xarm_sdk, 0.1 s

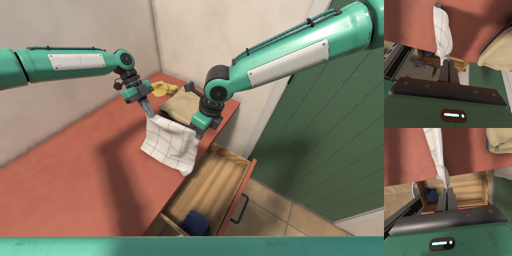R 470 -25 1031, 2 20 -98, 82 -56 -9, 2. L 598 170 1014, -34 -38 -86, 83 -55 -9, 2. Base. Head 0 48. Camera 135 1 1445, 67 0 -75, 0 -100 0
right.set_servo_cartesian([469.6, -25.3, 1031.4, -174.6, -10.2, 54.9])
right.set_gripper_position(14)
left.set_servo_cartesian([598.0, 170.5, 1014.3, -174.2, 30.0, 59.2])
left.set_gripper_position(14)
base.move(0.0, 0.0, 0.0)
head.move(-0.1, 48.1)

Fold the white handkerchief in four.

right.set_servo_cartesian([489.1, -39.0, 1017.6, -173.0, -9.7, 54.6])
right.set_gripper_position(0)
left.set_servo_cartesian([616.4, 157.7, 1000.2, -172.6, 29.7, 60.0])
left.set_gripper_position(0)
base.move(0.1, -0.1, 0.0)
head.move(-0.2, 48.1)
